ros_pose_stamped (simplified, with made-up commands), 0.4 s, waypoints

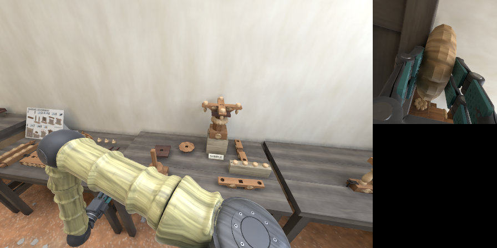R 748 -274 9, 40 -92 0, 0 0 100, 42. Base. Head -58 31. Camera 98 -77 753, 46 -73 -51, -85 -53 0
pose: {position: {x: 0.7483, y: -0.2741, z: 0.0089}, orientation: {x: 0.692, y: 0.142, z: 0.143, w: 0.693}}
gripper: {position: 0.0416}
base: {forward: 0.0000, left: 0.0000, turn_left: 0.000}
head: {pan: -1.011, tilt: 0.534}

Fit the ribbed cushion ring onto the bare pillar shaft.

pose: {position: {x: 0.7484, y: -0.2842, z: 0.0467}, orientation: {x: 0.692, y: 0.142, z: 0.143, w: 0.693}}
gripper: {position: 0.0318}
head: {pan: -1.008, tilt: 0.534}
